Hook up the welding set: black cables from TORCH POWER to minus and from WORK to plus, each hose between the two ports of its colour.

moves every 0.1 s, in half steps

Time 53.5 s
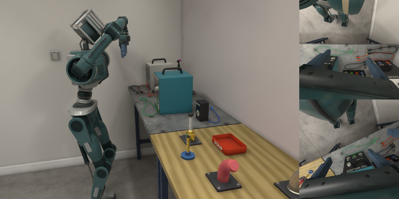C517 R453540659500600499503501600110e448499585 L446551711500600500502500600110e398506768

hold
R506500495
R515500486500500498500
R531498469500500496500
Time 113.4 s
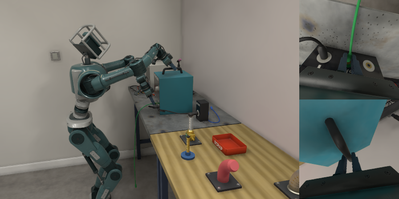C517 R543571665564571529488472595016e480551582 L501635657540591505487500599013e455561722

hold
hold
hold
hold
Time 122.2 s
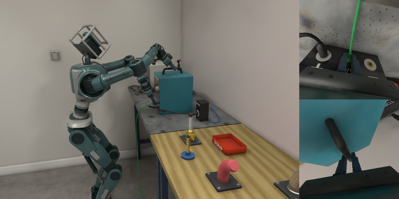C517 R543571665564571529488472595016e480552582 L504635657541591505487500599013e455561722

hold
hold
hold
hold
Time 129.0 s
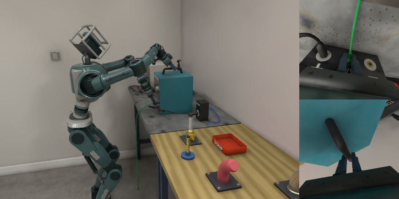C517 R543571665564571529488472595016e480552582 L504635657541591505487500599013e455561722

hold
hold
hold
hold
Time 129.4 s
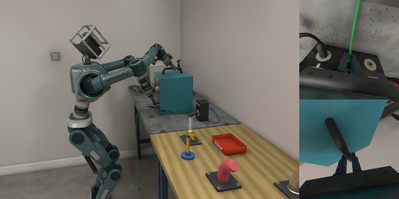C517 R543571665564571529488472595016e480552582 L504635657541591505487500599013e455561722

hold
hold
hold
hold
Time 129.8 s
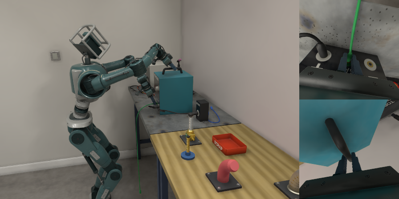C517 R543571665564571529488472595016e480552582 L504635657541591505487500599013e455561722

hold
hold
hold
hold
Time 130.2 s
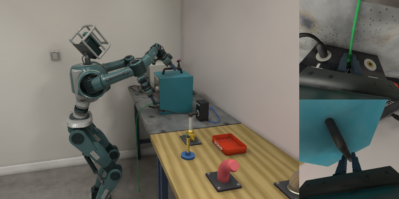C517 R543571665564571529488472595016e480552582 L504635657541591505487500599013e455561722

hold
hold
hold
hold
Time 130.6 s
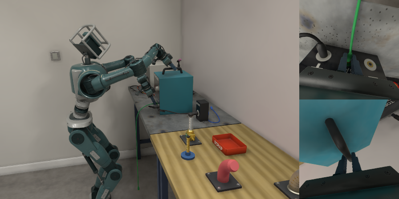C517 R543571665564571529488472595016e480552582 L504635657541591505487500599013e455561722

hold
hold
hold
hold
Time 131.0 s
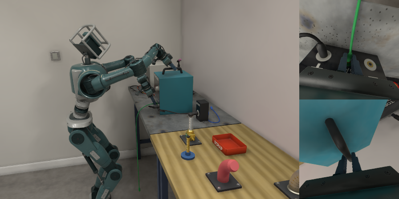C517 R543571665564571529488472595016e480552582 L504635657541591505487500599013e455561722

hold
hold
hold
hold
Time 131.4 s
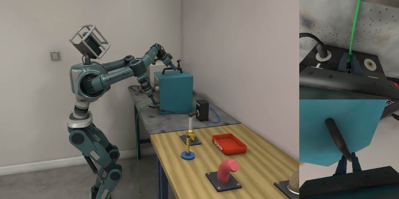C517 R543571665564571529488472595016e480552582 L504635657541591505487500599013e455561722

hold
hold
hold
hold
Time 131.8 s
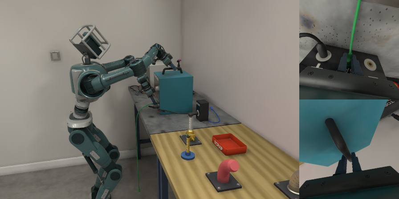C517 R543571665564571529488472595016e480552582 L504635657541591505487500599013e455561722

hold
hold
hold
hold
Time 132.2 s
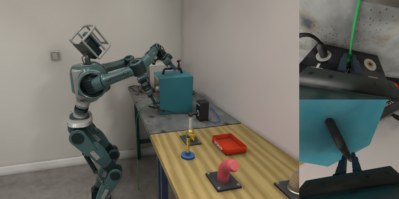C517 R543571665564571529488472595016e480552582 L504635657541591505487500599013e455561722

hold
hold
hold
hold
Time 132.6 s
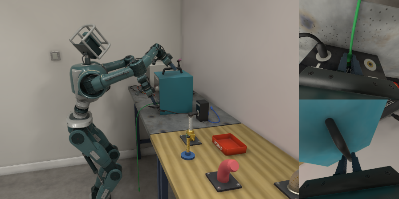C517 R543571665564571529488472595016e480552582 L504635657541591505487500599013e455561722

hold
hold
hold
hold
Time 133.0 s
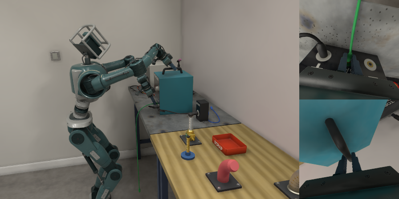C517 R543571665564571529488472595016e480552582 L504635657541591505487500599013e455561722

R500500504500500502517 L494496499500500502513
hold
hold
L498502500
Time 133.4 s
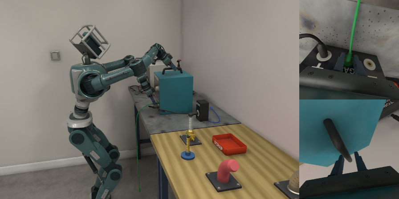C517 R543571666564571529488472595033e480552583 L503635657541591505487500599026e455561722

R500500498
R500490498 L494496499
R500478500 L488486499
R492462501498500502500 L476468496
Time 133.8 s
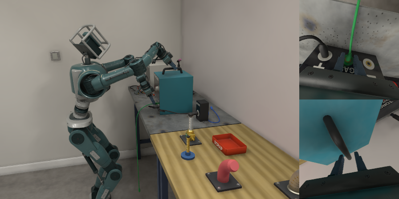C517 R543568665564571529488472595033e480551583 L501633657541591505487500599026e455560722

R480446498496498502500 L461452496
R455452494491494507500e484464502 L451448509500502502500
R427472491485488512513e483466496 L448454527498504504500e476464541
R403488492478484516500e485472491 L451468551499508506500e468472563
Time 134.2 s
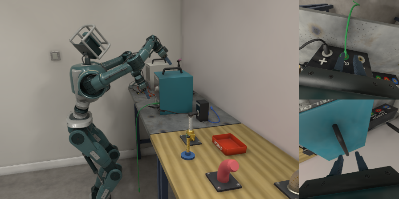C517 R531560664557578526484479596042e477544584 L491622660539592504490500599026e451553728

R390496489474484519500e485474493 L451482573499512510500e460486584
R386500487474482521500e485474495 L450490587499514512500e451496595
R384506483474482521500e488478497 L451490591499514512500e441502596
R390524481476482520500e491490495 L451490589499514512500e433504591
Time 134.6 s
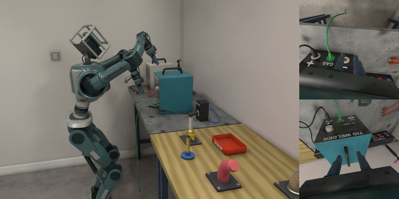C517 R507560661543589517473495596046e474539582 L480619679532595500500500600026e441552748

R399550478478484520500e499504488 L451490591499514512500
R419574476484486518500 L451490593501516512500
R437592476488490517500 L451490593501516512500
R451604475491492515500 L453490591501514512500
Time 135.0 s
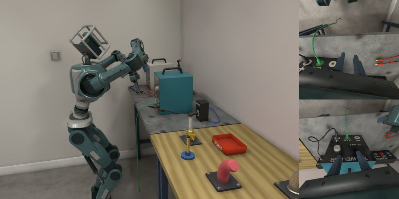C517 R490577656530595510464501593046e475543578 L470617700524597497511500599026e423555766

R455604474493492515500 L453490591501514512500
R455604474493492515500e512542475 L454490585501514512500
R455604476493492513500 L459492576501512510500
R457602476493492513500 L466494564503510508500
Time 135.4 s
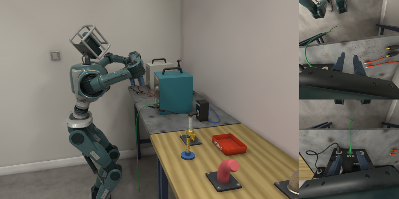C517 R481599651520598507458502591046e478552573 L461615717517598496520501598026e404560777

R457604476493492513500 L473494551503508508500
R457602474493494513500 L481496536501506506500e467504507
R455602474493494513500 L490498523
R455602476493492513500 L495498513
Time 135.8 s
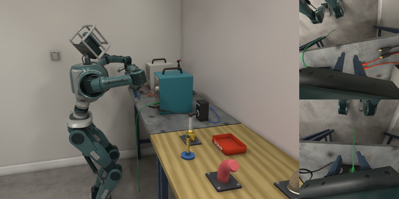C517 R471622645511599503453502588046e480563570 L457614724514599496524501597026e395563779

R457602476493492513500e506546495 L498500504502500502500
R457602474493492513500
R457602474495492513500 L500500500500500500500
R457602474495492513500
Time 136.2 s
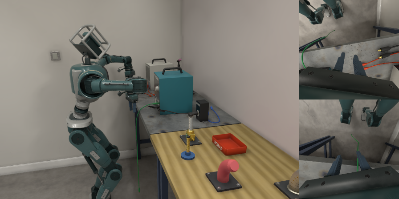C517 R461644640501600499448501585046e481575569 L457614725513599496524500597026e395563779

R457600476493492513500
R459602476495492511500
R464604478497490508500e494558503
R474604484500488504500e492556503
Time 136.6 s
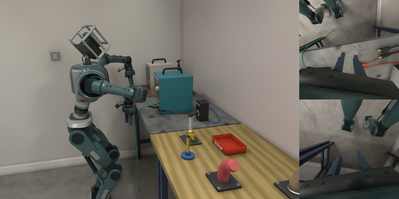C517 R453666635494600496442500581046e480588569 L457614725513599496524500597026e395563779

R489606491506484499500e490552501
R504606498511480493500
R515604505517478486500
R521602508520476484500
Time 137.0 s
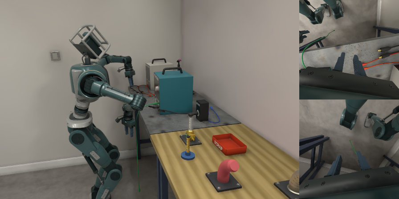C517 R454689635500600505430497571046e478600569 L457614725513599496524500597026e395563779

R523600508520476484500
R523600510520476484500e478548496
R523600510522476484500e478548500
R525600510522476484500
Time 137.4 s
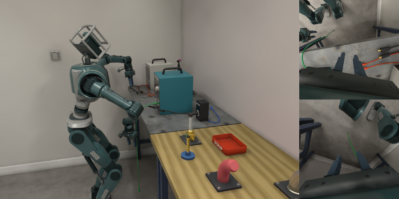C517 R458712637509597521418495556046e473611568 L457614725513599496524500597026e395563779

R525600510520476484500
R523592510519478484500
R519582510519480486500
R517568508515484488500
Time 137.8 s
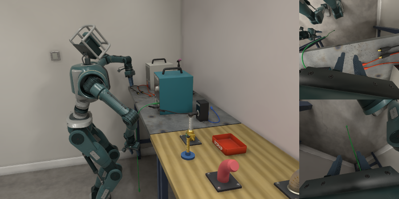C517 R462731639514592536409498542046e465623569 L457614725513599496524500597026e395563779

R515554505511488491500
R510538503509492493500
R506524501506494495500
R504512502e495506507
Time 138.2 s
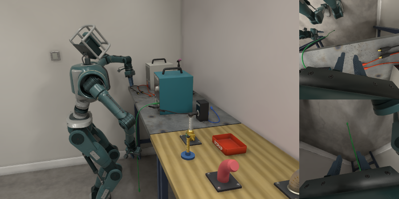C517 R464739639516589542407500536046e460630569 L457614725513599496524500597026e395563779

Re501500506
hold
hold
hold
R499504508
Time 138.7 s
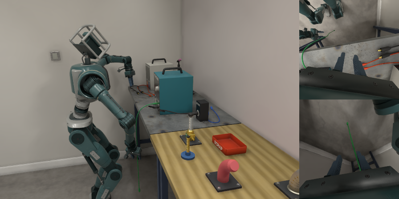C517 R464739639516589542407500536046e460630570 L457614725513599496524500597026e395563779

R496510519500498500500
R493520535498496500500
R492526545496496500500
R497526553496496500500
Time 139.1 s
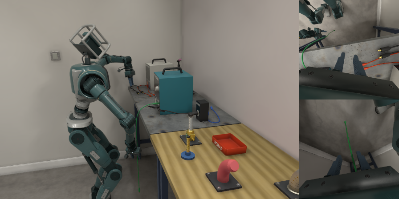C517 R462743647515590541406500534046e459633578 L457614725513599496524500597026e395563779

R501524552
R507520546498498500500
R508516537
R511510527
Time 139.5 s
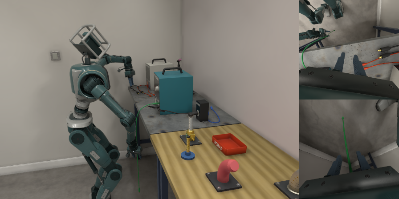C517 R464747657514591540405500532046e459636590 L457614725513599496524500597026e395563779

R506506516
R503502508
hold
hold
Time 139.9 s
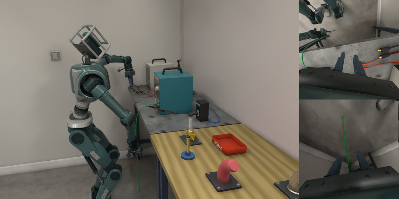C517 R464748658514591540405500532046e458636593 L457614725513599496524500597026e395563779

R500500498500500500460
R500500498500500500460
R500500500500500500460
R500500500500500500466
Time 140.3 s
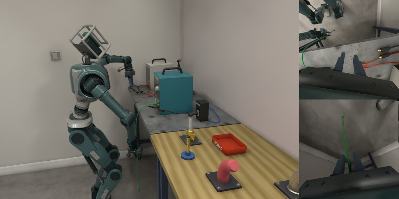C517 R464748658514591540405500532020e458636593 L457614725513599496524500597026e395563779

hold
hold
hold
hold
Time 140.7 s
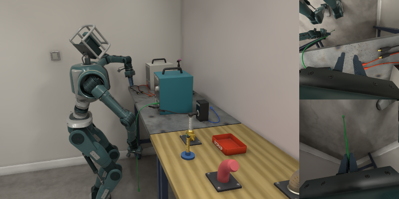C517 R464748658514591540405500532005e458636593 L457614725513599496524500597026e395563779

hold
hold
hold
hold
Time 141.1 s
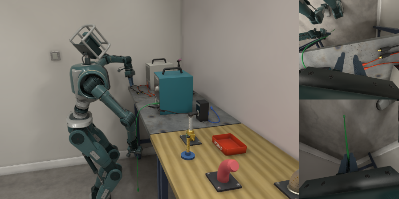C517 R464748658514591540405500532005e458636593 L457614725513599496524500597026e395563779

hold
hold
hold
hold
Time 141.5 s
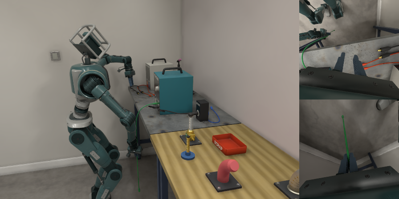C517 R464748658514591540405500532005e458636593 L457614725513599496524500597026e395563779

hold
hold
hold
hold
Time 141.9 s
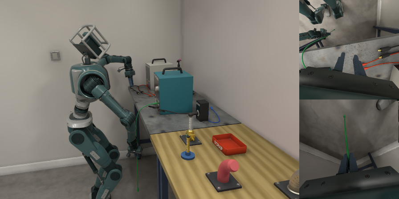C517 R464748658514591540405500532005e458636593 L457614725513599496524500597026e395563779

hold
hold
hold
hold
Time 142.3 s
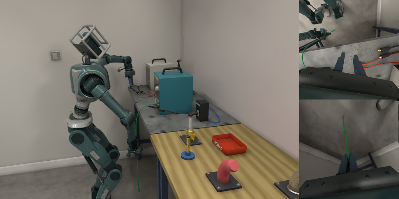C517 R464748658514591540405500532005e458636593 L457614725513599496524500597026e395563779

hold
hold
hold
hold
